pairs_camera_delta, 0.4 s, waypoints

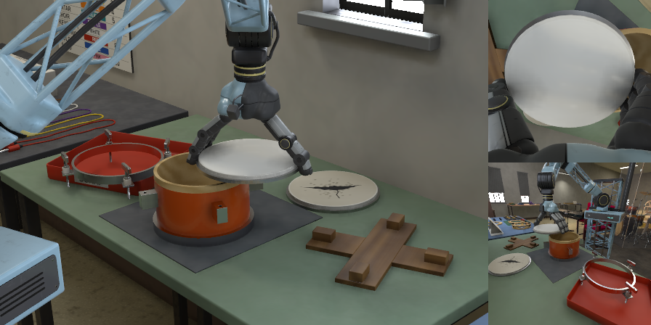R 11 2 1605, 0 92 38, -92 -15 36, 152, tips 0 -114 161, 30 111 165, 0 115 162, -30 111 164. Camera 1555, -3 -93 -37

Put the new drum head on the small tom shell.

position x=-28 y=-4 z=+11 thumb thumb_x=+0 thumb_y=+15 thumb_z=+9 index index_x=+0 index_y=-9 index_z=+5 middle middle_x=+0 middle_y=-7 middle_z=+4 ring ring_x=+0 ring_y=-9 ring_z=+5
